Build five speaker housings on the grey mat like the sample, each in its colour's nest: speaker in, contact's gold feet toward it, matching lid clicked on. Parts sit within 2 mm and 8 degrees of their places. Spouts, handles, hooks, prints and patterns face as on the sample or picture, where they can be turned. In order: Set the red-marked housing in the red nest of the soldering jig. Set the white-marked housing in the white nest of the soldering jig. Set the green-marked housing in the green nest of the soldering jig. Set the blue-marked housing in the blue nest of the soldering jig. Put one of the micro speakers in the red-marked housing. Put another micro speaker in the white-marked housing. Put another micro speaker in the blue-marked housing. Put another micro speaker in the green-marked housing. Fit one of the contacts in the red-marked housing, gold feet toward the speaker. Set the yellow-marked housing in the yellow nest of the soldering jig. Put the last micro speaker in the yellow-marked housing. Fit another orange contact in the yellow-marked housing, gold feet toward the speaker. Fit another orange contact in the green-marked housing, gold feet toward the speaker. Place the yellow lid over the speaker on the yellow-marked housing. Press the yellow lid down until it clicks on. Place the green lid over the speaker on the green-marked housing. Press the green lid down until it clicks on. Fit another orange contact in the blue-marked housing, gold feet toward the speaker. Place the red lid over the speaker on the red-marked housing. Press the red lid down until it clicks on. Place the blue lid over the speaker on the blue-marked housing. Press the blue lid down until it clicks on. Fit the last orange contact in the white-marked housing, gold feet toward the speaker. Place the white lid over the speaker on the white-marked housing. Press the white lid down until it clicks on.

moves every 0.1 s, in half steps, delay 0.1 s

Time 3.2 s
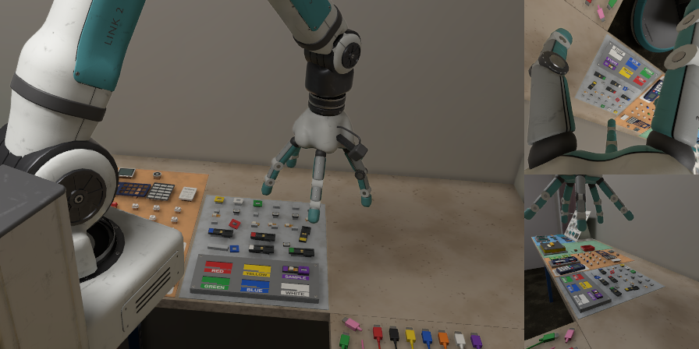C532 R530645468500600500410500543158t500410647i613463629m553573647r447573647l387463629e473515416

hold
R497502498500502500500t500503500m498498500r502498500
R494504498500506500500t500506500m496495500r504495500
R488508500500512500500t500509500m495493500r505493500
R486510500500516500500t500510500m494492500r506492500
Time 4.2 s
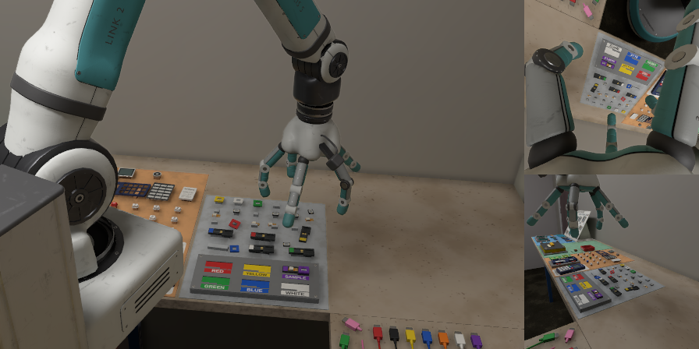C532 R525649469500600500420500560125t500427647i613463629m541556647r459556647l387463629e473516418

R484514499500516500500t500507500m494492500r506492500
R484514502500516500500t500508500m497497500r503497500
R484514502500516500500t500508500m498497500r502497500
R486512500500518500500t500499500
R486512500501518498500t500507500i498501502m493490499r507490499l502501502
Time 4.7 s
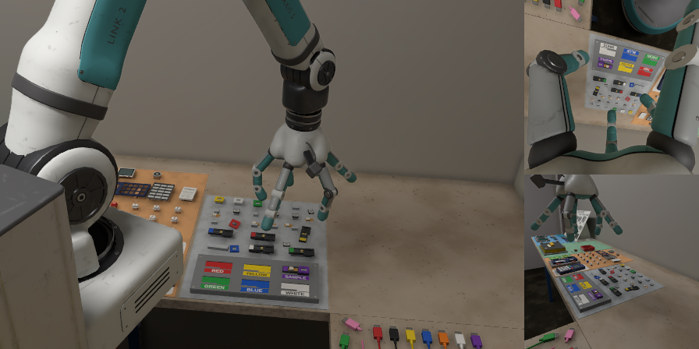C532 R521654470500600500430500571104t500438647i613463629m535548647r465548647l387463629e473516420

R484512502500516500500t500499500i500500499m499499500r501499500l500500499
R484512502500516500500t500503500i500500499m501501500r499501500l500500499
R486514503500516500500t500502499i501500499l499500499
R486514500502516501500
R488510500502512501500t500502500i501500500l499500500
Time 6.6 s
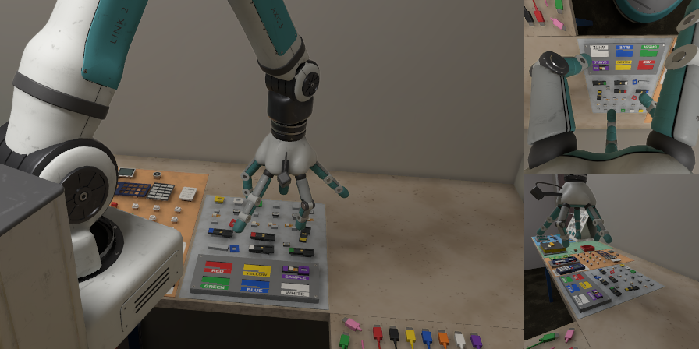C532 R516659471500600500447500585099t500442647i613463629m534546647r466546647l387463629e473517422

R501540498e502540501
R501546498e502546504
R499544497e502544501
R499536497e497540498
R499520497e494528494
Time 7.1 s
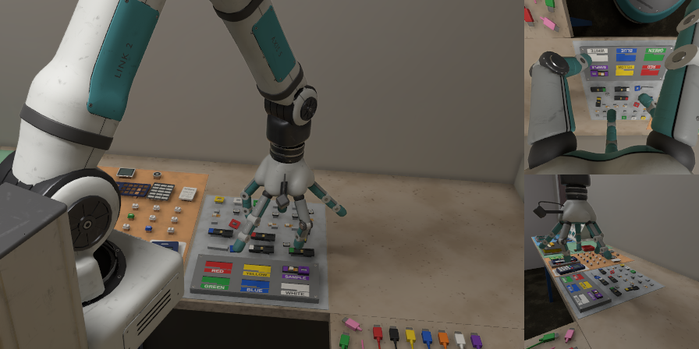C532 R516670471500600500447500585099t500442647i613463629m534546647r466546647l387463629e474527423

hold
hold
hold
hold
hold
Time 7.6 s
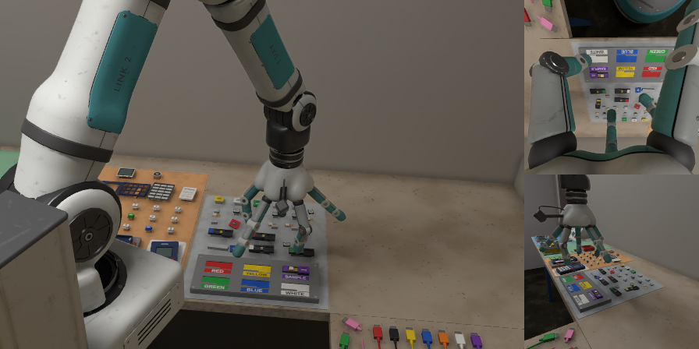C532 R516672471500600500447500585099t500442647i613463629m534546647r466546647l387463629e473531422

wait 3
R499504513500502500500t500503500m498497500r502497500
R496510533t500507500m496495500r504495500
R494516558500504500500t500510500m494492500r506492500
R492522576501506498500t500511500m493491500r507491500
R491524584501506498500t500507499i499500501m496494499r504494499l501500501
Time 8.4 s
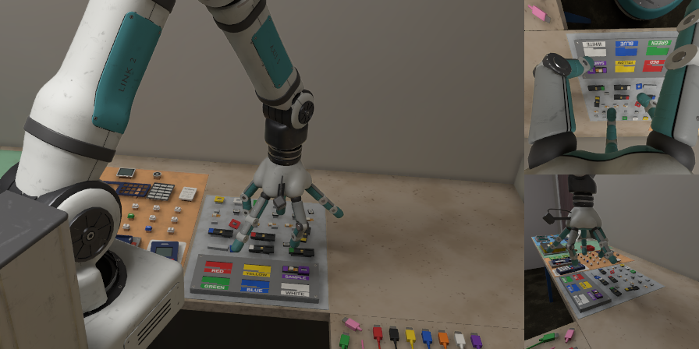C532 R515674478500600500448500586088t500448647i613463629m531542647r469542647l387463629e474534427

R491524587500506500500t500501500i499500500m499499500r501499500l501500500
R491524587500508500500t500502500m499499500r501499500
R492524583502506501500t500507499m496495499r504495499
R492518564503504499500t500517495i499500501m491488496r509488496l501500501
R495510542503504499500t500501500i504499496m499499500r501499500l496499496
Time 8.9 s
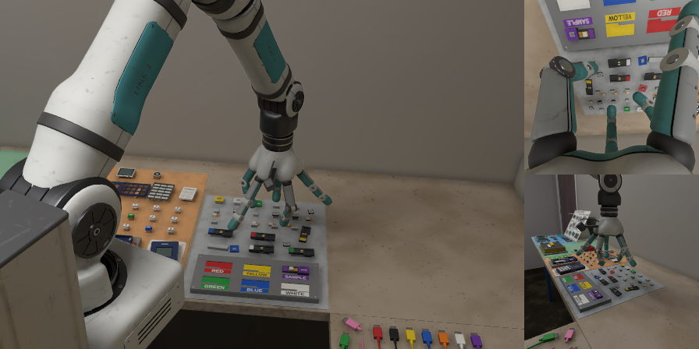C532 R513681502500600499454501589072t500457647i609465633m526536647r474536647l391465633e476545442

R498504518t500494501i504499496m502503501r498503501l496499496
R501500503
Ri504499496l496499496
Ri504499496l496499496
hold
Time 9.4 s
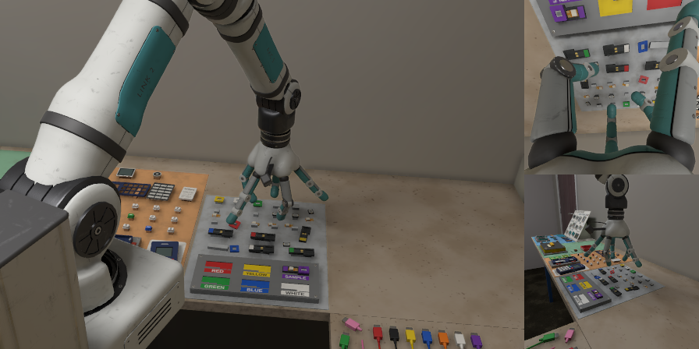C532 R512683508500600500455500589071t500456646i609465633m525535646r475535646l391465633e476547446

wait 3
R499502497500504500500t500504496i504498496m498497496r502497496
R499506497498508499500t500507492m496495492r504495492l496498496
R499514497497516498500t500510489m495492489r505492489
R499520497496522500500t500510490m494492490r506492490
R499522497496524500500t500510494m494492494r506492494
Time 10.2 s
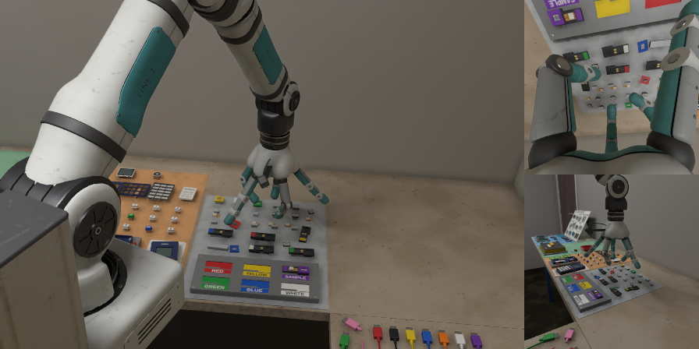C532 R512685508501600499462502592057t500463639i610464632m521530639r479530639l390464632e477549447

R499522497497524498500m494492497r506492497
R498522496497524498500t500504499
R499520497496524500500t500503500m497495499r503495499
R500522496496524500500t500503500m497496500r503496500
R500522496496524500500t500504500
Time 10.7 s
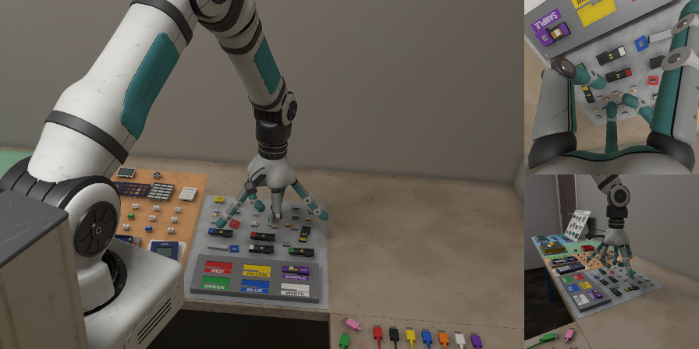C532 R512691507501600494483506598033t500474633i610464631m514519633r486519633l390464631e478553451

R498522496496524500500t500504500
R499520497496522500500t500503499m499499499r501499499
R499516497497518501500t500505497i500500499m498497497r502497497l500500499
R500510496497512501500t500501500i503499497m500500499r500500499l497499497
R502504497500506500500m500501501r500501501
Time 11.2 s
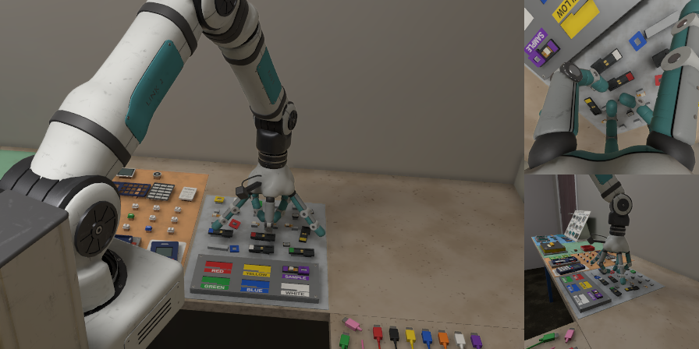C532 R511697507500599490504510599024t500479632i610464632m512516632r488516632l390464632e479558454

R501500498i504499496l496499496
Ri504499496l496499496
hold
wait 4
R494510501
R492522505
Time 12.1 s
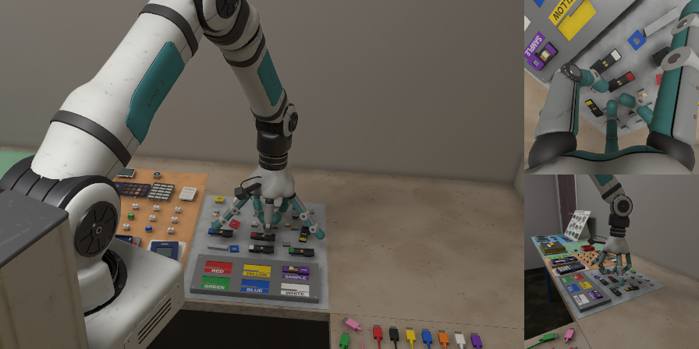C532 R511698507499599490507510599025t500480632i611464631m512517633r488517633l389464631e480559454

R493516503
R498504499
hold
hold
hold
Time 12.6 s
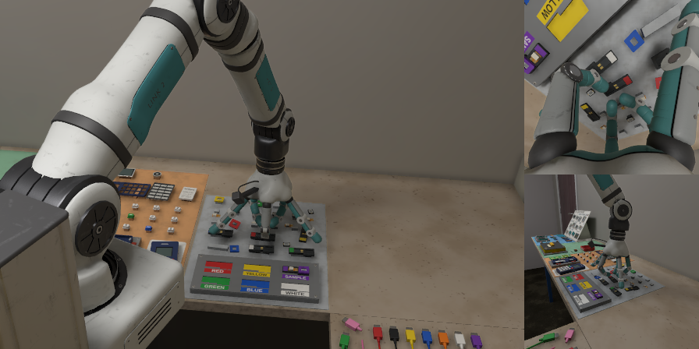C532 R510701508499599490507510599025t500480632i611464631m512517633r488517633l389464631e480561456

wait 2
R494508506500502500500
R488516511
R489518510
R496514502
R499514497
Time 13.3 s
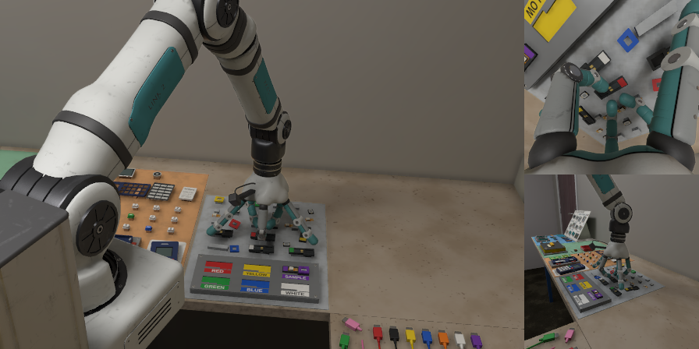C532 R508704510499599490508510599025t500480632i611464631m512517633r488517633l389464631e479563458

R500510496
R501504498
hold
hold
hold
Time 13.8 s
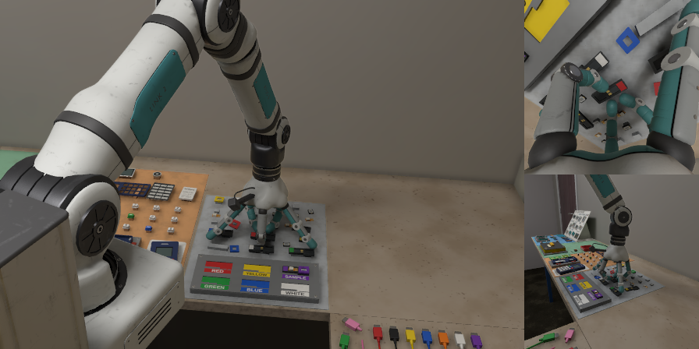C532 R508707510499599490508510599025t500480632i611464631m512517633r488517633l389464631e480565459

Rt500503500i502499498m498497500r502497500l498499498
R499498497t500505500m497495500r503495500
hold
Rt500505500m497495499r503495499
Rt500499500m498497499r502497499
Rt500501499i501500499m500499499r500499499l499500499
Ri500501500l500501500
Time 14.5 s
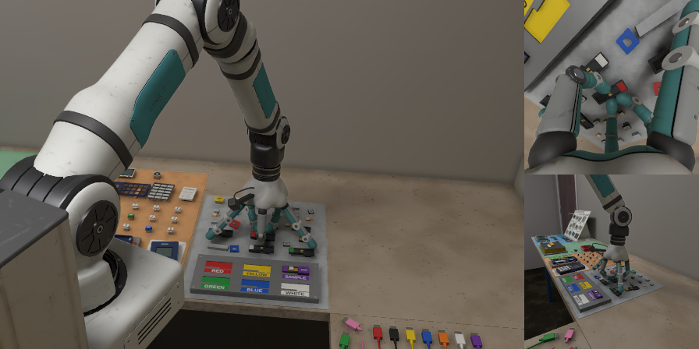C532 R508706510499599490508510599014t500484633i611464631m508512633r492512633l389464631e480565458

Rt500503499i499501501l501501501
Rm500499500
Rr501499500
Rm499499500l499499499
hold
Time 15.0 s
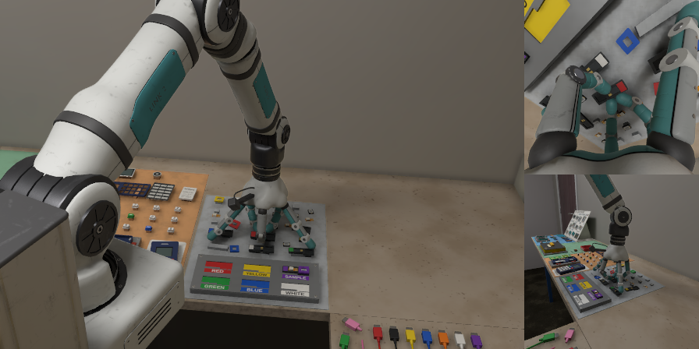C532 R508706510499599490508510599014t500484633i608465634m509512633r491512632l392465633e480565458

Rr500499500
hold
hold
R501492498
R499482497
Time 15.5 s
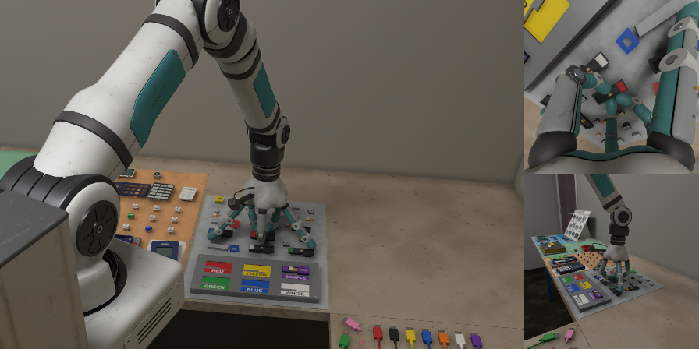C532 R508706510499599490508510599014t500484633i608465634m508512633r492512633l391464633e480565458

R491470487
R480468473503500499500
R464478456504500500500
R454492442507498500500
R448500436507498500500
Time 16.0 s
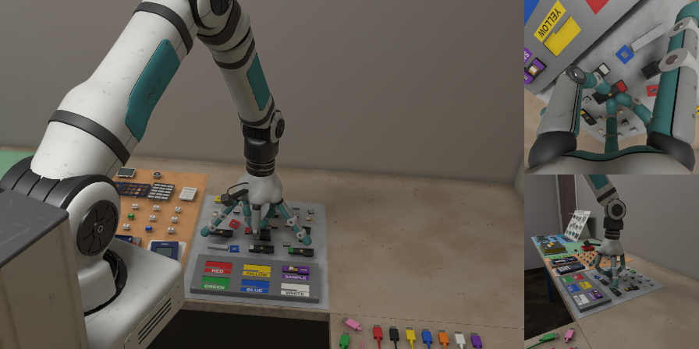C532 R504701504499600491508509599014t500484633i608465634m508512633r491512633l391464632e477557454

R448502433507498500500
R448506433507500500500
R448508436507500500500
R459508450
R474506467502498501500
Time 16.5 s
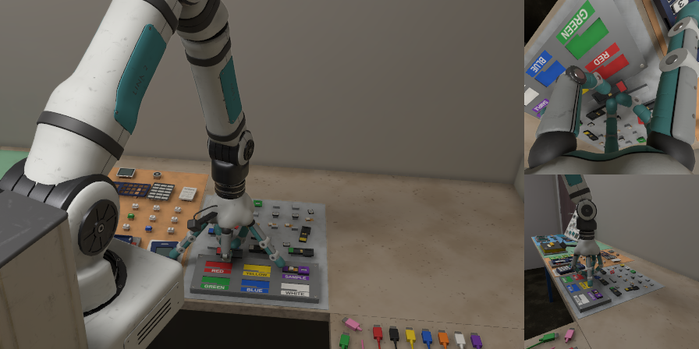C532 R489702488500600499507501600014t500484633i608465634m508512633r491512633l391464632e471547448

R489504484502498501500
R497500493
hold
hold
hold
hold
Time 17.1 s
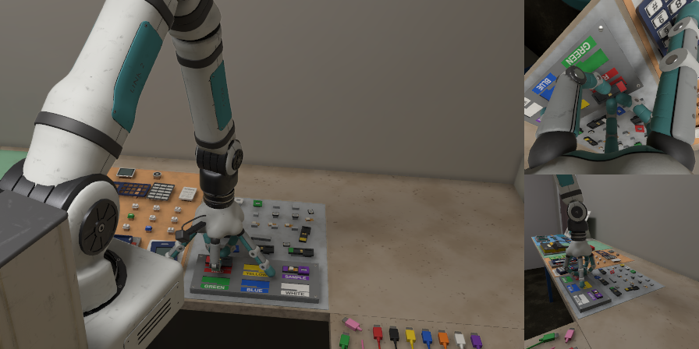C532 R486703483500600500506500600014t500484633i608465634m508512633r491512633l391464632e470546448

hold
R501504498
R501508498
R501508498
R502506497
R498504496
R494502494
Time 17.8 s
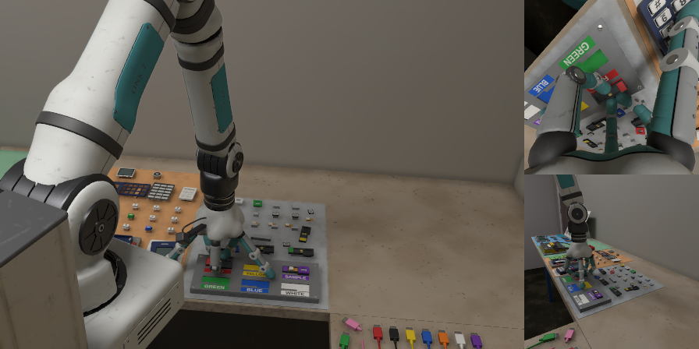C532 R486705483500600500506500600014t500484633i609465633m508512633r492512633l391464632e471548449

R494502494
hold
R497502493
hold
Rm501499500
Rt500500499i501500500m500499500r500499500
